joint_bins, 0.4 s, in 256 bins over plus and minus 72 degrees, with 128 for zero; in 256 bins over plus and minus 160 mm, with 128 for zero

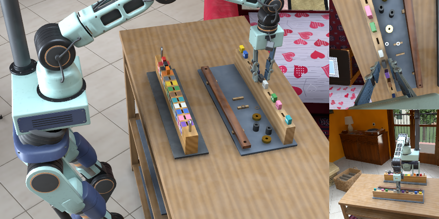R joints -5 61 -6 51 6 68 -91, 699 28 108, 0 0 -100, -100 -1 0, 30. Torso joints 386. Base. Camera 57 -1341 1169, 17 76 -63, 97 -23 -1

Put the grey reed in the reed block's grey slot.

128 128 128 128 128 128 128 16 128 128 128 128
